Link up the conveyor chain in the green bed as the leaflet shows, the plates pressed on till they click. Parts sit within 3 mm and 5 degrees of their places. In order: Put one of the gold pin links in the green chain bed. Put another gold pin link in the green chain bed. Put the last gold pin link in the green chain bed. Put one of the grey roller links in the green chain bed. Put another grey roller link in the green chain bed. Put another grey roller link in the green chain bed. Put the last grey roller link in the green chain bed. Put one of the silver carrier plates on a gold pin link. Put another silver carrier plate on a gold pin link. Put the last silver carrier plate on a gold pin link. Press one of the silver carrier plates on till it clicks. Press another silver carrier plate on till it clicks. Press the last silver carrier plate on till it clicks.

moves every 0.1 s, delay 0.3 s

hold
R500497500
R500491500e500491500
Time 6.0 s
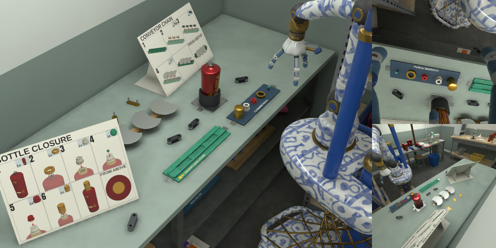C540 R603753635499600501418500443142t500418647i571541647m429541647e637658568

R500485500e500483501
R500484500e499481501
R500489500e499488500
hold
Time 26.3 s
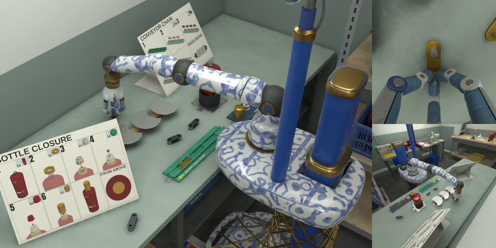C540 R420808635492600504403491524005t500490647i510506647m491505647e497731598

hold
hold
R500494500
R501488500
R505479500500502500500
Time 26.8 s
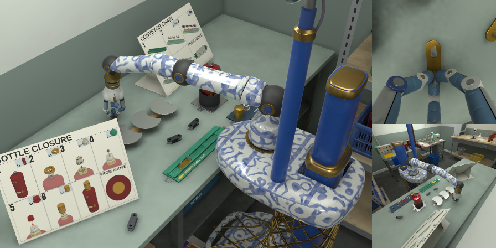C540 R420808635492600504403491524004t500491647i510505646m492505647e497731598

R512472500500504500500
R529471500499507500500i492496496
R545474499498510499500t500507497i491495495m509494495
R555479499498512499500t500508496i490494494m510494494
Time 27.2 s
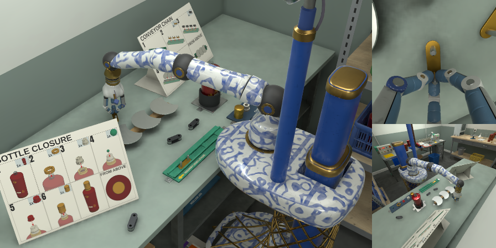C540 R422802635492600504404491526004t500491647i510505646m492505647e498726598

R557484499498512499500i489494494m511494494
R559489500498512498500
R558492500498512498500
R559494500498512498500
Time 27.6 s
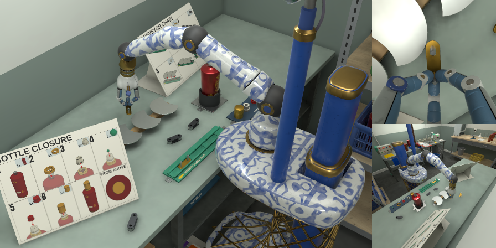C540 R440792635492600504409491540003t500491647i510505646m493504646e507698597

R557496500498511498500
R554500500498511498500
R547503499499510498500
R535506500499508498500
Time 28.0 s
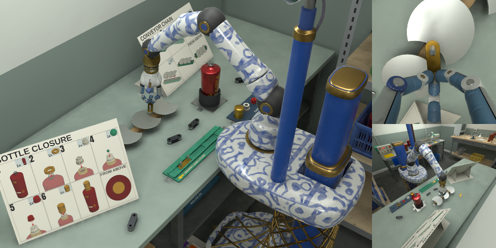C540 R464789635494600503417493555003t500491647i510505646m493505647e520680595

R524508500499505499500
R512506500499503499500i491495495m508494495
Rt500506497i492496496m507495496
hold
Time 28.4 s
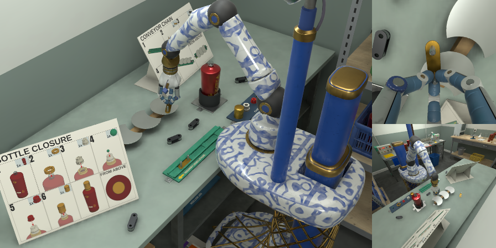C540 R482791635495600503424495565003t500491647i510505646m493505647e529672594

hold
B500501500
B499506500
B498516500
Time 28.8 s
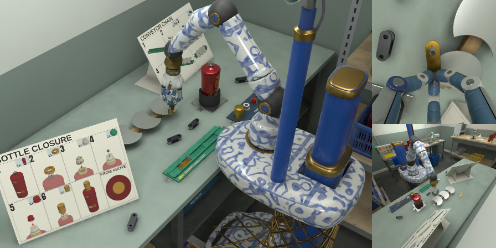C540 R484792635496600502426495567004t500491647i510505646m493504647e529672595

B497526500
B496535499
B495541499
Rt500507496i491496495m508495495 B495543499
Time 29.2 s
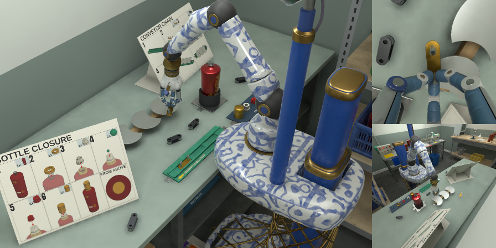C540 R482792631496600502425496567004t500491647i510505646m493504647e528672592

Rt500508496i490495494m509494495 B495543500
Rt500509495i489494493m510494494 B495538500
B496531500
B498521500
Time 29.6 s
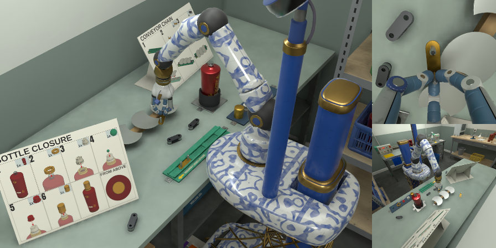C540 R473792616496600502426496567004t500491647i510505646m493504647e520672578

B499511500
B500509500
B501518499
B501531499
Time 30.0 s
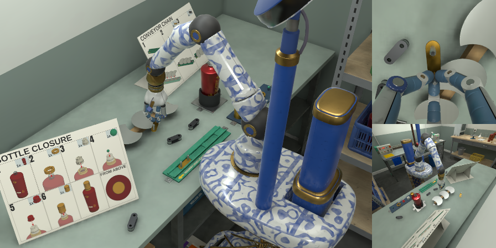C540 R468792606496600502426496567003t500491646i509505646m493504647e514672566

B502539500
B502543500
B502542500
B501536500
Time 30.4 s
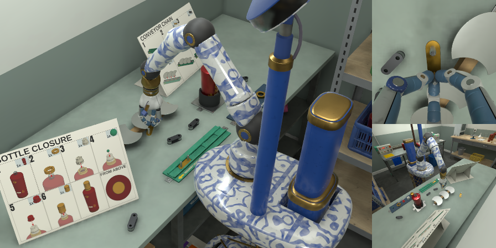C540 R462792599496600502426496567003t500491646i509505646m493504647e509672560

B501526500
B501513500
hold
hold
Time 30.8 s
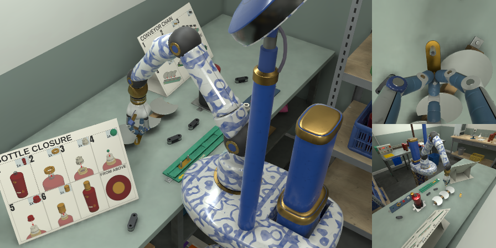C540 R452792586496600502426496567003t500491646i509505646m493504647e499672547

hold
hold
hold
R506496500500501500500
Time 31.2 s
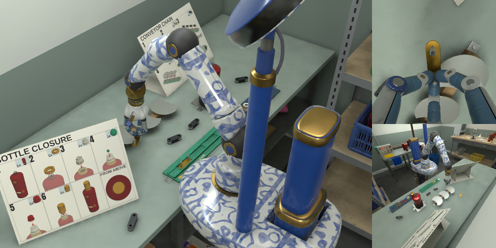C540 R451792585496600502426496567003t500491646i509505646m493504647e497672545

R513494499500503500500
R524493499499506500500
R533495500499507499500
R542497500499509499500
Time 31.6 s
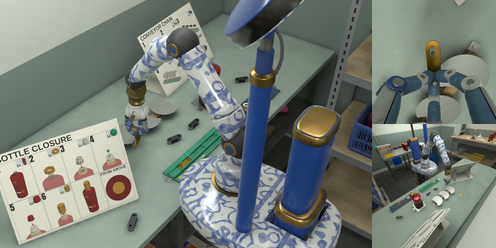C540 R452791585496600502426496568003t500491646i509505646m493504647e497672544

R547499499499510499500
R550500498499510499500
R550502498499510499500
R550503498499511498500
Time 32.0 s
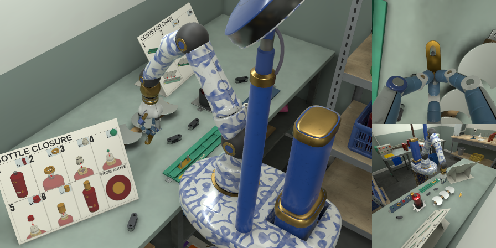C540 R467789585496600502435496576003t500491646i509505646m493504647e504667543

R549504499499511498500t500508496i490495494m509494494
R548507499499510499500i489495494m510494494
R548509499499510499500
R544511498499510498500t500507496i491495495m509495495
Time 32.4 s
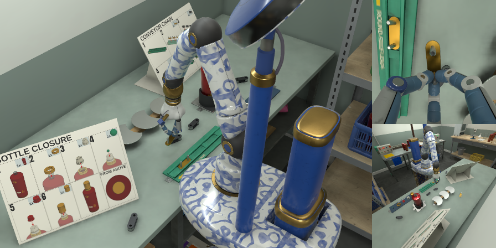C540 R488791584498600501447498585003t500491646i509505646m493504647e513662542

R537512499499509498500t500508496i490495494m510494494
R526514499500506499500i489494494
R516514499500505499500
R507508500i490495495m509494495
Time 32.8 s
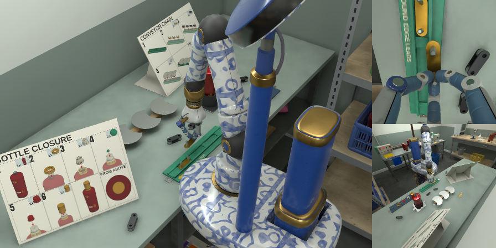C540 R507795583499600500459500591003t500491646i509505646m493504647e519661544

R502503500t501507496i491496495m508495495
Rt501506497i492496496m507496496
hold
R500500501
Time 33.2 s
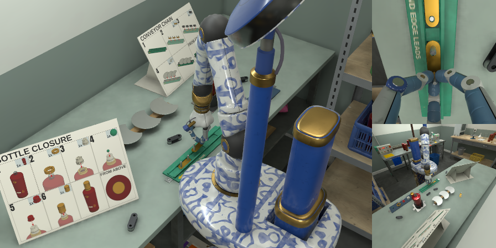C540 R513799583500600500465500594003t500491646i510505646m493504647e521663549

R503503503
R505506506500501500500
R504507505
R501506502
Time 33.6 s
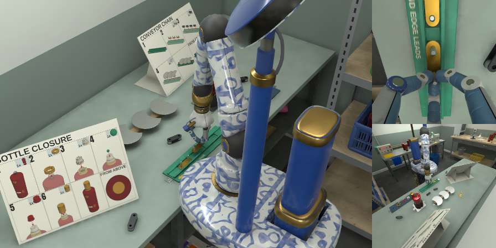C540 R513800584500600500465500594004t500491646i510505646m492505647e521663549

R500507500
R500508500
R500507500
R500504500
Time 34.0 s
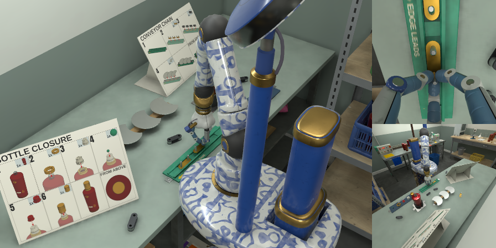C540 R515803585500600500465500594004t500491646i510505646m492505647e521665552

R499502499
R499501498
R498500497
R498500497
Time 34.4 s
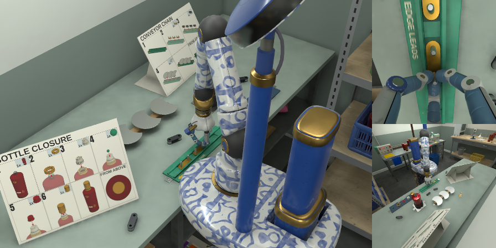C540 R515805585500600500465500594004t500491646i510505646m492505647e520667555

R499502499
R500503500
R500503500t501507497i491495495m509495495
R500501500m509494495
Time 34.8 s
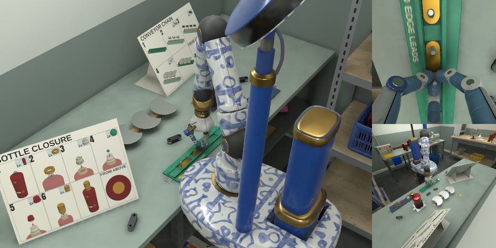C540 R514805584500600500466500594004t500491646i509506646m492505647e519667555

Rt501508496i490494494m510494494
Ri489494494m511493494
Rt500506496i492495495m508495495
Rt500502499i497498499m503498499
Rt500499500i501500500m499500500
Rt500499500i501501500m499501500
Rt500498500i502501500m498501500
Rt500498500i502501500m498501500
Rt500493500i505503500m494503500
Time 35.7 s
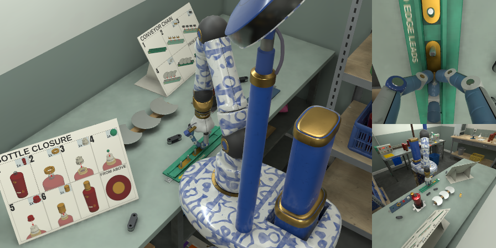C540 R514806584500600500466500594006t500490647i510506646m491505647e519668555

Rt500490500i506504500m493504499
Rt500489500i504502500
Ri503502501m497502500
R500499500t500499500
R500492500t500503501i502501501
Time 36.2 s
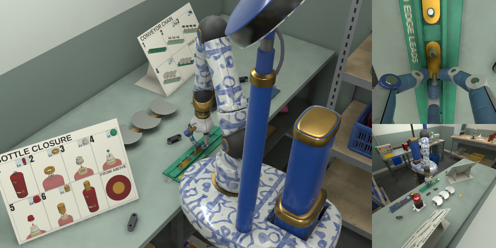C540 R514806584500600500466500594019t500482646i515509646m485508646e519668555

R499484500t500503500
R491477502500499500500t500502500i501500500
R479475506500497501500i499500500
R464480510501495501500i499500500
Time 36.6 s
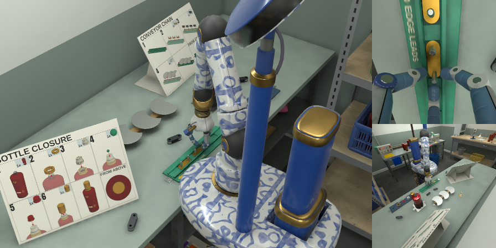C540 R514804584500600500465500594024t500480647i517510647m483510647e520667554

R453487513501494501500
R447491514501494501500
R445493514501494501500
R446495514501494501500
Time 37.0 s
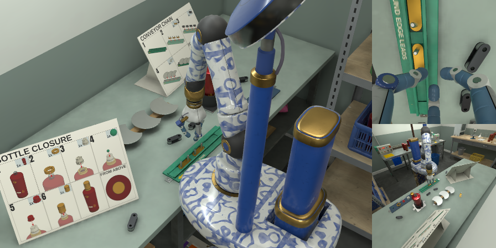C540 R503795587499600501461499592023t500481646i516510647m483510647e518663547

R446496514501494502500
R446497515501494502500
R445497514501494502500
R445498514502494502500
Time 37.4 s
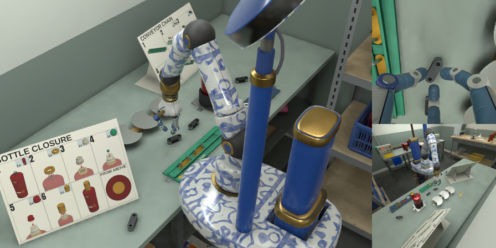C540 R480792593498600502453497588023t500481646i516510647m483510647e509666547

R446499515502494502500
R445499515502494502500
R445500515502494502500
R446501514502494502500
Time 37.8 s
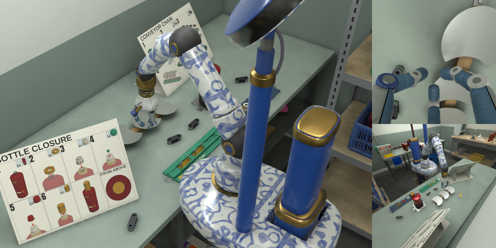C540 R457791599496600503445495584023t500481646i516510647m483510647e499673549

R445502514502493502500
R445503515502493502500
R446504515502494502500
R450506515502495502500
